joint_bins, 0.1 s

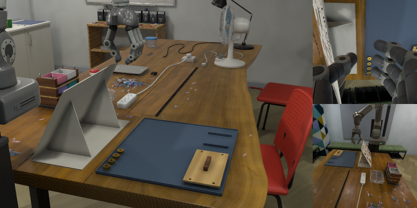R joints -8 10 -48 115 -11 66 30, 413 -273 314, 0 -4 -100, -2 -100 4, 28, tips 0 -27 176, 30 25 178, 0 24 178, -30 24 178. Torso joints 752. Base. Camera -765 -787 609, 89 30 -35, 32 -95 0

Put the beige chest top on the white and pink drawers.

140 136 128 127 138 124 112 46 128 128 128 128 128 128 128 128 128 128 128 128 128 128 128 128
